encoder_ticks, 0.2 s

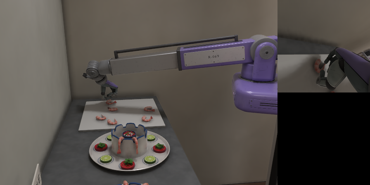R joints -5 82 304 -33 -99 117, 798 -37 40, 0 1 -100, -37 -93 -1, 9, tips 18 28 104, 17 68 105, 6 36 87, -9 32 78, -18 32 70. Torso joints 703. Base. Camera 244 1231 532, 27 -91 -31, -96 -28 -1
1989,2979,304,1676,926,3374,9,18,28,104,17,68,105,6,36,87,-9,32,78,-18,32,70,703,0,0,2048

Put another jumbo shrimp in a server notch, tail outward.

1988,2969,306,1675,937,3375,9,17,28,103,17,68,105,6,36,87,-9,31,78,-18,32,71,703,0,0,2048
